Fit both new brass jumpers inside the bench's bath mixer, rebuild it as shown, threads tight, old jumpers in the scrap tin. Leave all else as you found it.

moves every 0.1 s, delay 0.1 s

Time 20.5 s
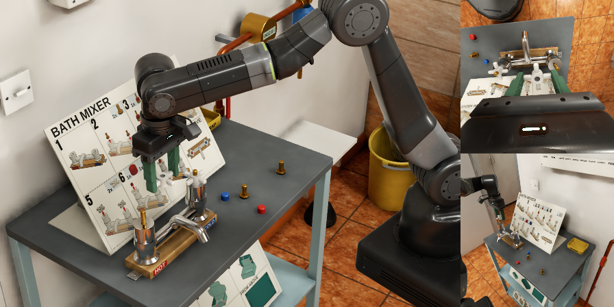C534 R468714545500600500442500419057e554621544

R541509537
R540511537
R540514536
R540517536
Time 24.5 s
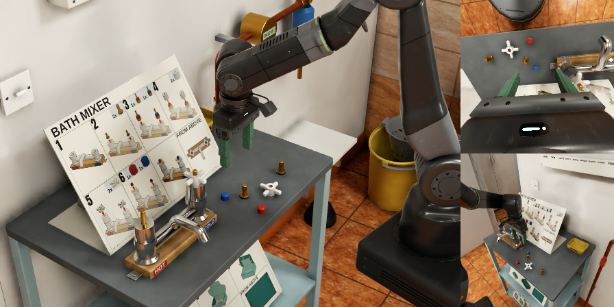C534 R501724581501600501442501419075e573612558

R461485474
R463492475
R472504482
R483515489
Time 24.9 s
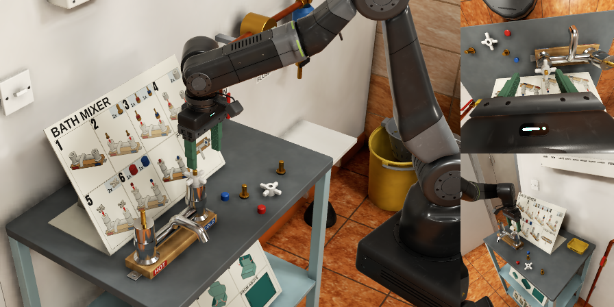C534 R484719570501600501442501419075e564615554

R493522495
R499525498
R501520500
R502513500
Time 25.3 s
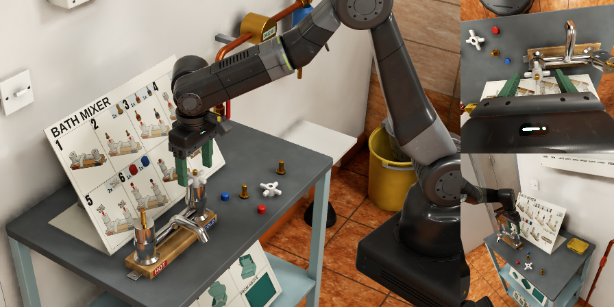C534 R481729568501600500442501419075e557619553

R502505500
R501501500
hold
R501499501500500500460
R502499500500500500460
R502499500500500500460
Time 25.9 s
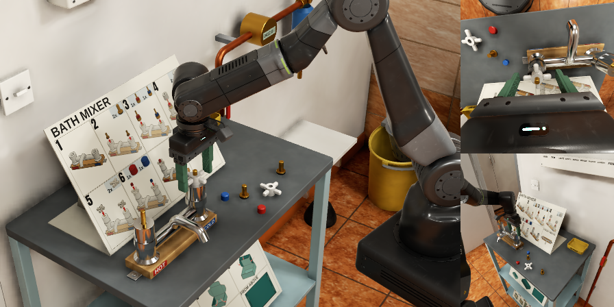C534 R481731568500600500442500419075e555620553

R501499500
R501499500500500500460
R501499500500500500490
R501499500500500501490
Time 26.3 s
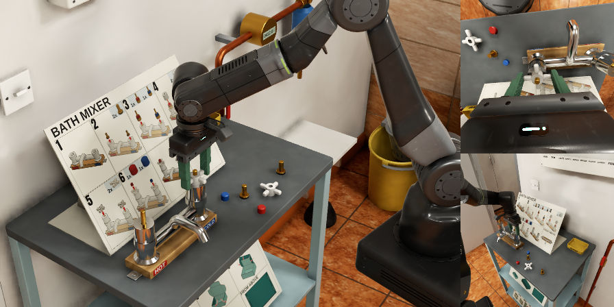C534 R481731568501600500442501419057e555620553

R501499500500500501490
R502499500500500500500
hold
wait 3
R501493501
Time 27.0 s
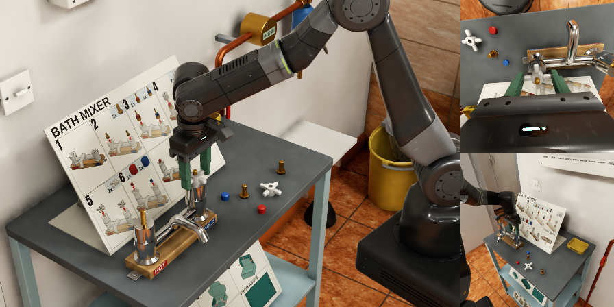C534 R481731568500600500442500419057e555620553

R501486501
R501478500
R502474501
R505475506
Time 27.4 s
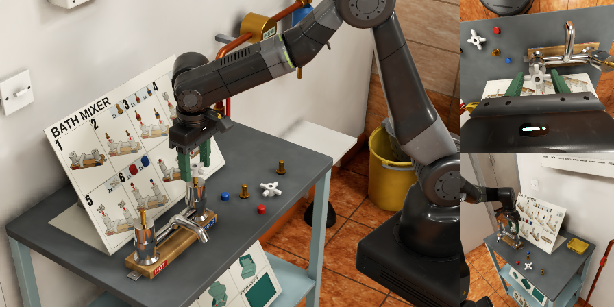C534 R481724568500600500442500419057e558618553

R508480514
R514493526
R518508536
R520519539
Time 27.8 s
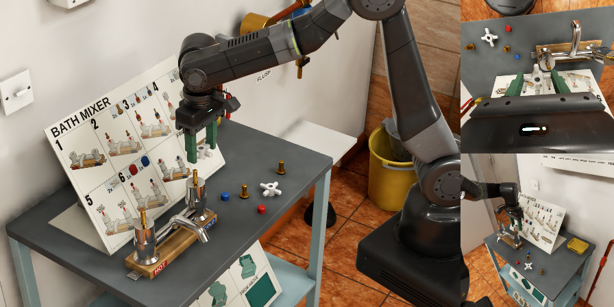C534 R485719577500600500442500419057e563616555

R521526539
R520531537
R519534535
R518536532
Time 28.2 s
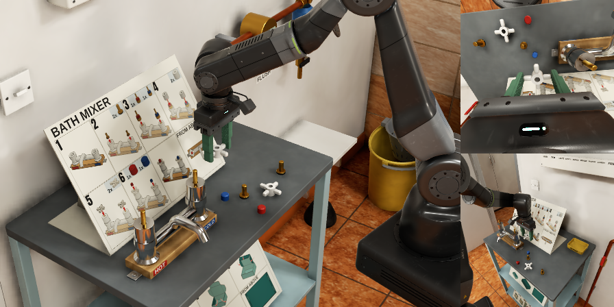C534 R493731593500600500442500419057e562617562

R516538529
R514541524
R511541519
R507533511
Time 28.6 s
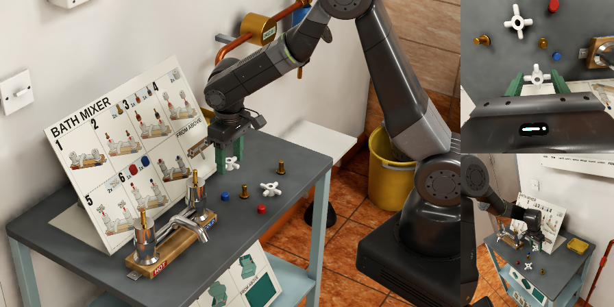C534 R500749605501600500442500419057e554622570

R503524503
R502515500
R501509500
hold
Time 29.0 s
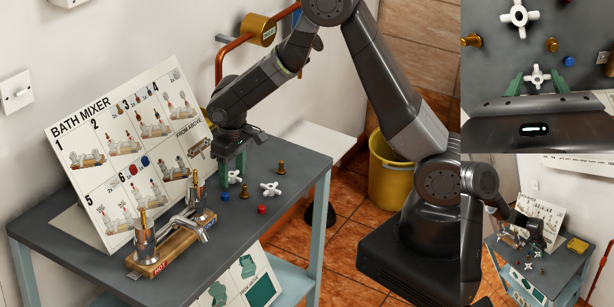C534 R501759607500600500442500419057e548627574

R501500500
hold
hold
R501500500500500500518
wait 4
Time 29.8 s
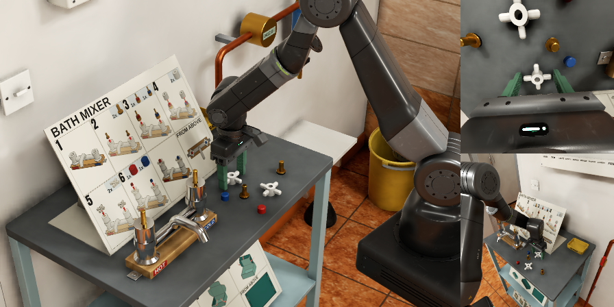C534 R501760607500600500442500419074e547628574

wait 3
R501492499
R501483499
R501471498
R499460497500500500485
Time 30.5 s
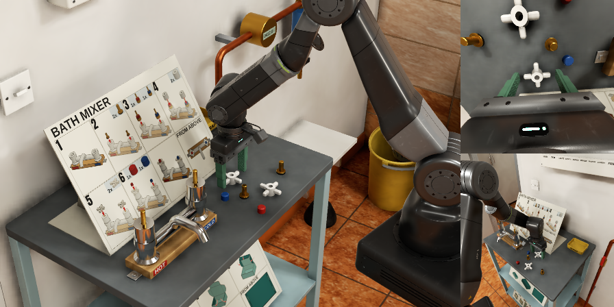C534 R501756607500600500442500419075e549626574

R495453490
R491453483
R486457475
R482462469
